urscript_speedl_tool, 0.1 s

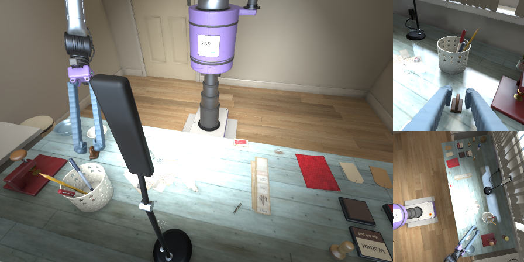R -410 507 472, 16 66 -74, -98 0 -21, 34. Camera 556, -1 68 74, 100 1 0

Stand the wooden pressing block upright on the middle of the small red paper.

speedl(in_tool([-0.001, -0.003, -0.004, 0.00, 0.00, 0.00]), a=5)
rq_move(254)
